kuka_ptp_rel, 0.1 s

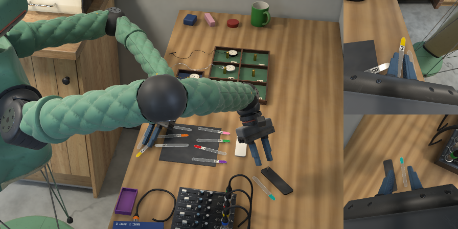R joints -37 132 18 109 85 -78 131, 720 -568 114, 3 -59 -81, -100 -5 0, 33. L joints 81 16 -92 108 -57 66 -69, 479 -225 15, -65 -36 -67, -49 87 0, 12. Torso joints 539. Camera -141 -1602 1353, 36 69 -63, 89 -46 0

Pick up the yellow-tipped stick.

R: PTP_REL {A1 0.00, A2 -0.03, A3 0.03, A4 -0.23, A5 0.18, A6 0.09, A7 -1.54}
L: PTP_REL {A1 0.69, A2 0.06, A3 -0.29, A4 0.08, A5 0.67, A6 -0.25, A7 -0.19}
L: GRIP(0.0)
SET_torso({t1 1.2})
